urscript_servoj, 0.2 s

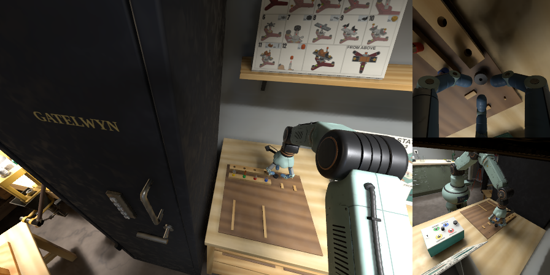R joints 3 49 74 0 52 64, 605 -38 903, -1 0 -100, 38 -93 0, 34, tips 0 -25 133, 22 12 133, -21 13 133. Torso joints 305. Base. Camera 53 227 1567, 74 15 -65, 20 -98 0
servoj([0.0597, 0.8562, 1.2847, 0.0036, 0.9078, 1.1198])
rq_move(194)
set_thumb([0.000, -0.025, 0.133])
set_index([0.022, 0.012, 0.133])
set_middle([-0.021, 0.013, 0.133])
set_torso([0.305])
set_base([0.000, 0.000, 0.0000])

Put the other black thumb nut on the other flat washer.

servoj([0.0595, 0.8765, 1.2829, 0.0039, 0.8895, 1.1204])
rq_move(195)
set_index([0.021, 0.012, 0.133])
set_middle([-0.021, 0.012, 0.133])
set_base([0.000, 0.000, -0.0001])
